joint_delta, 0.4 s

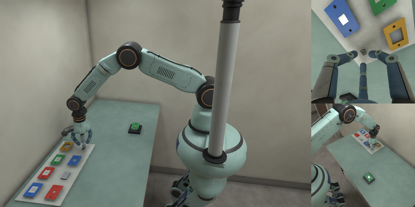R joints -14 57 77 -2 41 63, 570 150 46, -1 0 -100, 67 -74 -1, 32, tips 0 -24 147, 21 12 146, -20 12 146. Torso joints 307. Base. Camera -17 833 739, 25 -85 -46, -95 -31 5

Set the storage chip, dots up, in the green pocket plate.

R500528487499485501501i500500500m500500500 B500500500
